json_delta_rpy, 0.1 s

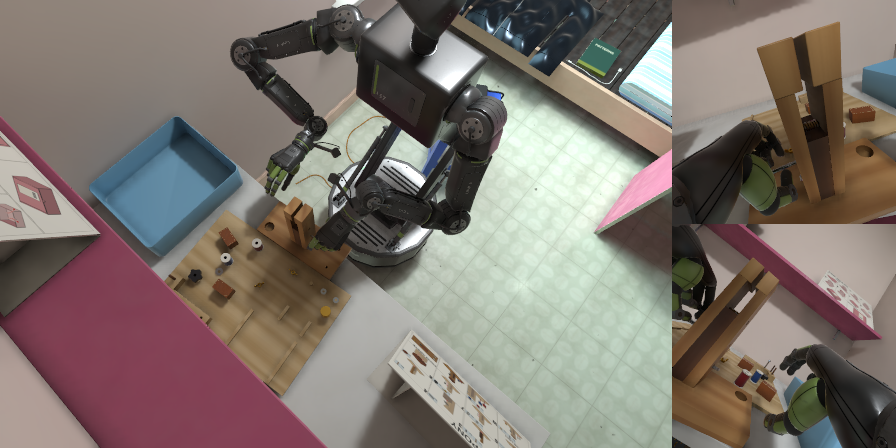R 442 -142 104, 76 9 -64, 64 7 77, 66, tips 15 6 125, 24 87 126, 6 88 126, -10 40 66, -21 39 60. L 485 51 99, 29 -34 -89, -95 -19 -24, 10, tips 17 -29 106, 18 -65 107, 6 -44 68, -10 -42 59, -22 -41 54. Base. Camera 745 359 1261, -27 -24 -93, -67 74 1

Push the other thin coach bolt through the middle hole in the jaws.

{"left": {"position": {"x": -0.7, "y": 3.6, "z": 0.9}, "grip": 0.13, "middle": {"middle_x": 0.0, "middle_y": 0.4, "middle_z": 1.5}, "little": {"little_x": 0.4, "little_y": 1.0, "little_z": 1.1}}}
